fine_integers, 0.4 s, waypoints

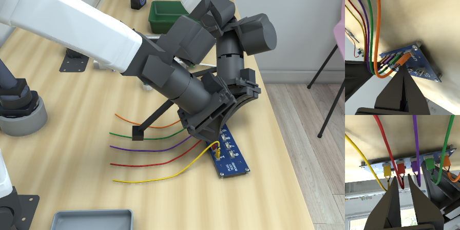R 407 -95 47, 68 16 -72, -23 97 -1, 19. L 421 -44 21, 2 -74 -67, 63 53 -57, 0. Camera 329 -578 514, 1 76 -65, 100 0 1
40738,-9518,4689,-2797,23595,1056,1896,42093,-4381,2110,8716,24837,-10971,0

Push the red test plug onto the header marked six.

40719,-9539,3228,-2892,23849,891,1902,42094,-4380,2116,8727,24842,-10980,0
